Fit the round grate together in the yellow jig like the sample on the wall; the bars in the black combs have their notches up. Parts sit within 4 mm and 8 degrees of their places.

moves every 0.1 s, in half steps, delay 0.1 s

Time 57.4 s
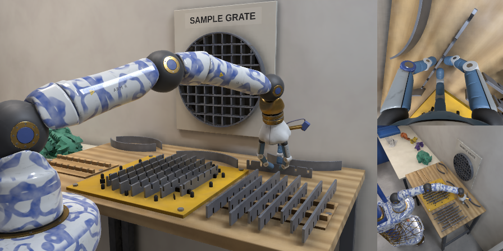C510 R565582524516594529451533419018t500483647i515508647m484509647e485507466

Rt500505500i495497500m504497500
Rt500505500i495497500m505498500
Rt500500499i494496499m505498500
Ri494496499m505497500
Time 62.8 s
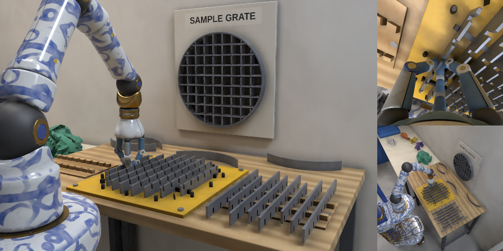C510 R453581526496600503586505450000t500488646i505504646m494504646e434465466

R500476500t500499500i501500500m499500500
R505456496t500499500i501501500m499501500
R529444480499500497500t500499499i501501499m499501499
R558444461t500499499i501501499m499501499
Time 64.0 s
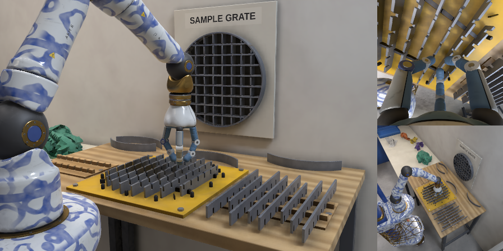C510 R495568497498600502586503449023t500480647i517510646m483510646e446459451

R608498427497500496500
R606500428
R601504432
R588512439498502499500e552524488
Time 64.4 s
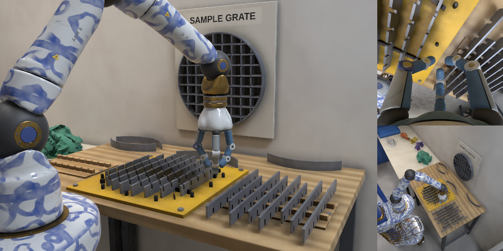C510 R518568482499600501586501449023t500480647i517510646m483510646e456462449

R558526461e542522494
R526534482499500497500
R507524495
hold
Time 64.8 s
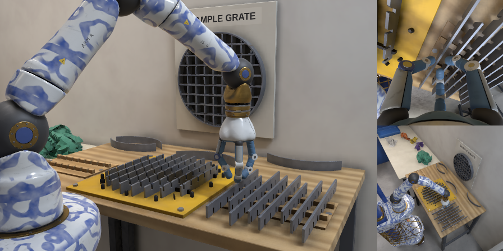C510 R529573475499600500586501449023t500480647i517510646m483510646e466466448

hold
hold
hold
hold
R500514500t500505500i496497500m504498500
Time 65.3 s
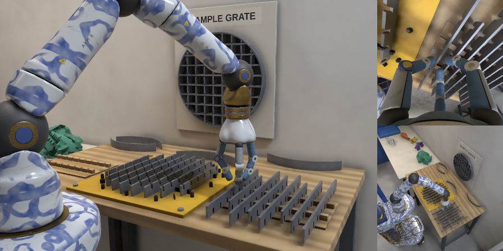C510 R529574475500600500586500449023t500480647i517510646m483510646e466467448

R502528501500502500500
R502534501t500505500
R500530500t500505500i496498500m504498500
R498518499t500505500i496498500m504498500
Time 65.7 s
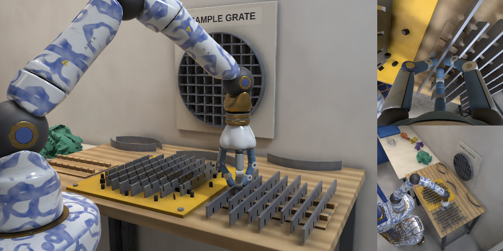C510 R529579475500600500586500448015t500485647i513508647m487508646e468469449

Rt500505500i496498500m504498500
Rt500500499i496497500m504497500
Rt500499499i500499500m504497500
Rm505497499
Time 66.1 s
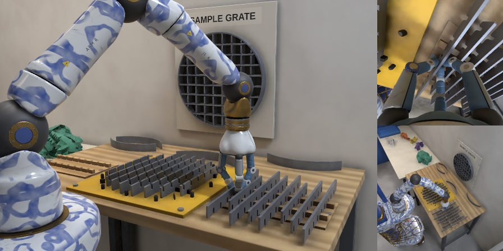C510 R529581475500600500586500448008t500488647i510506647m490507647e468469450

Rm505496500
R500500500t500506498i492495496m507495496
Rt500518491i478487485m520488485
Rt500527482i468482472m530482470
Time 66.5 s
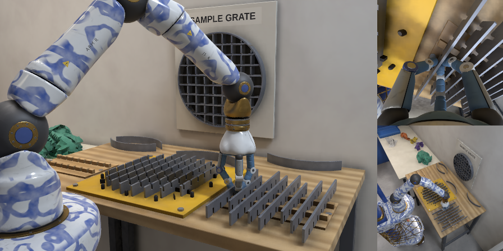C510 R529581475500600500586500448005t500486647i509505647m494504647e469469450

R500496500t500529480i467481469m531481467
R500480500m531481468
R500458500
R497440501500498500500
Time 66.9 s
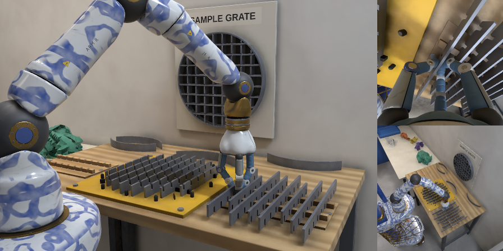C510 R529580475500600500586500448000t500489646i506504645m496504645e468469449

R495430502500494500500
R482440508498484499500
R465456515497472501500
R441478525499454502500
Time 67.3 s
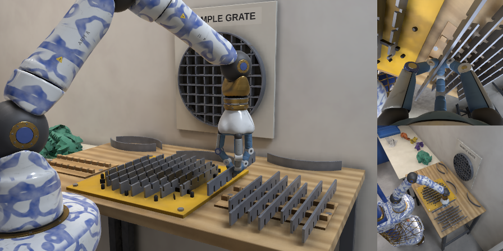C510 R528567475501600500588499453000t500489646i506504645m496504645e462464446

R425490532499440502500
R418496537499434502500
R415498538499432502500
R415498535498432504500
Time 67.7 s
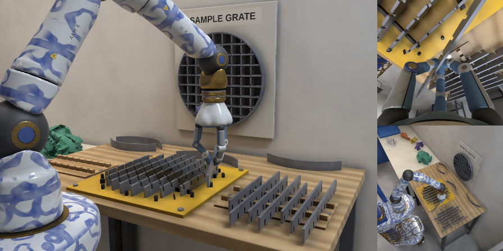C510 R513564482500600499600500491000t500489646i506504645m496504645e455459444

R416498536498434504500
R415498538500434504500
R415498538501432503500
R415498535501432503500
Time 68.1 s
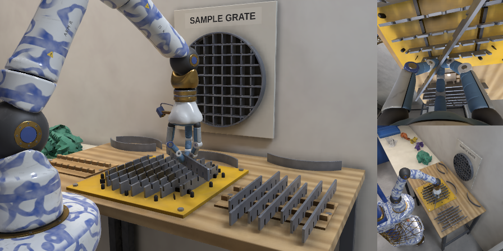C510 R495565490500600498592501540000t500489646i506504645m496504645e448455443

R419498535498434504500
R428506531498444504500
R443514526501454503500
R465520515501472503500
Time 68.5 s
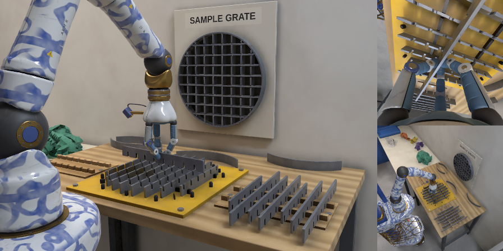C510 R478565497499600497563503578000t500489646i506504645m496504645e443454443

R483524507499486502500
R495516502
hold
hold
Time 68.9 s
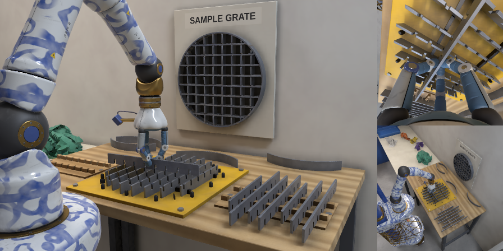C510 R473570499499600497551503586000t500489646i506504645m496504645e444455445

hold
R503506499504504500500
R503516499507508499500
R503520499
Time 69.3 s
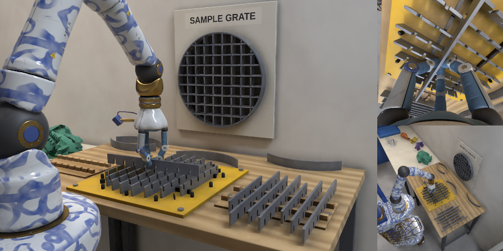C510 R473570499499600498552502585000t500489646i506504645m496504645e444455445

R500520500502502501500
R500520500
R500516500
R500508500
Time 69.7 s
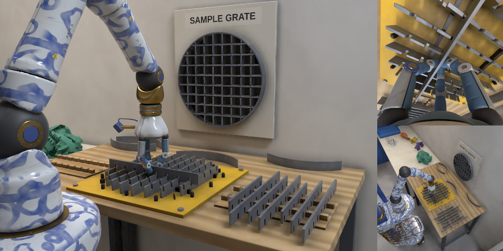C510 R473575499498600501554500584000t500489646i506504645m496504645e446456447

hold
hold
hold
R500500500t500515492i482489487m518489487
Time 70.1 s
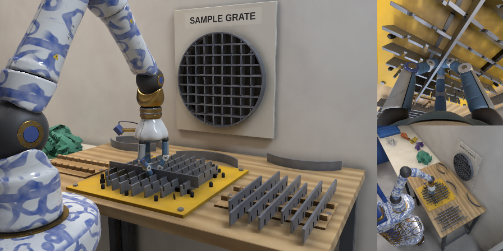C510 R473577500498600501554500584000t500489646i506504645m496504645e446457448

Rt500499500i499500500m501500500
Ri501500500m499500500
Rt500499500i501501500m499501500
Rt500499499i501501499m498501499
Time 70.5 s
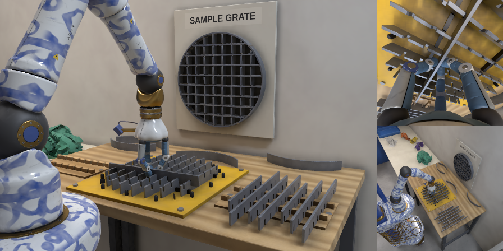C510 R473577500499600501554500584004t500486646i508505646m495505646e446457448

Rt500498499i502501499m497501499
Rt500493499i507504500m489505500
Rt500493500i508504501m488505500
Rt500496501i510505502m486505502
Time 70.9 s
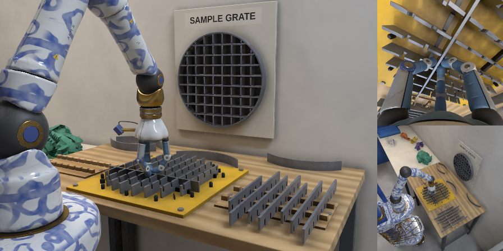C510 R473577500498600501554500584010t500482645i509506644m492507644e446457448

Rt500500501i510504503m487505503
R500498500i511504504m487504504
R500492500i512505504m485505504
R503480499500502500500i513504504m484504505
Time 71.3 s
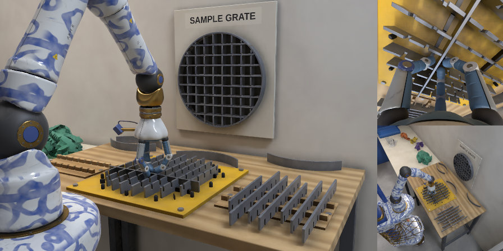C510 R473576499498600501554500584016t500480646i511508644m489509643e446457448

R508464498501504498500i515504504m483504505
R527462488500518500500i507502502m493502503
R558468473500542500500i497499500m505499500
R585480462500560500500i494498499m509497499
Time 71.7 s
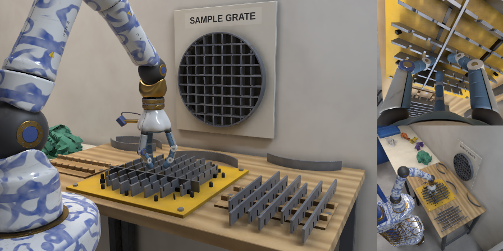C510 R477570498499600501562500578035t500481647i524512648m473513648e444455444

R595492456498566499500i493498498
R597498455497568501500i496498499m505498499
R597500455498568499500
R597500455498570499500
